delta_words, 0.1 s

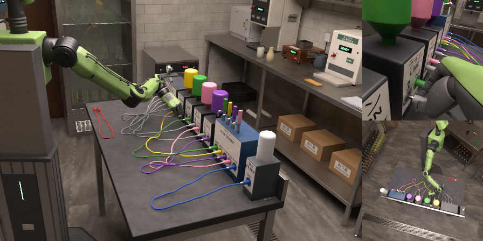R 31 767 1705, 44 89 11, 44 -11 -89, 3, tips 15 34 124, 16 59 126, 6 45 62, -10 43 56. Base. Camera 845, 2 42 91, 100 -4 0

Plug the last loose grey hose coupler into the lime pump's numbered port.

R right 2 away 1 tipaway 0 close 3t500511497i501490497m500500501r500500500 B500500500
